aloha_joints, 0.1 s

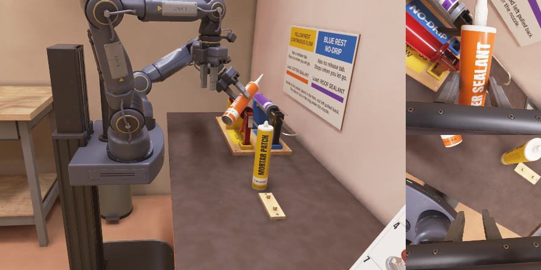R joints -7 -6 13 103 -17 90 164, 318 -206 334, 0 0 -100, 60 -80 0, 30. L joints 19 57 85 116 74 -83 -48, 481 3 240, 70 -16 -69, 39 -73 57, 48. Torso joints 540. Base. Camera 182 -1223 559, 11 93 -36, 99 -11 4
[0.328, 0.993, 1.480, 2.026, 1.285, -1.450, -0.838, 0.43, -0.131, -0.105, 0.231, 1.793, -0.302, 1.572, 2.869, 0.27, 0.540, 0.000, 0.000, 0.000]

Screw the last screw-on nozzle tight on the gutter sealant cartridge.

[0.365, 0.980, 1.525, 1.942, 1.393, -1.522, -0.843, 0.38, -0.130, -0.105, 0.230, 1.798, -0.302, 1.567, 2.869, 0.27, 0.542, 0.000, 0.000, 0.000]
